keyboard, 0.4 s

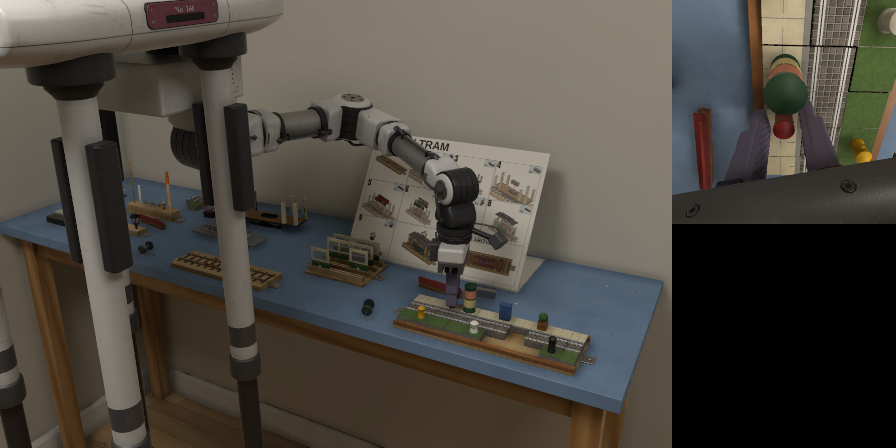R 215 613 1176, 1 100 -1, -29 0 -96, 25. Base. Camera 655, -1 36 93, 100 2 0

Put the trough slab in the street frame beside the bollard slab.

> a11 r70 w15 q2 z13
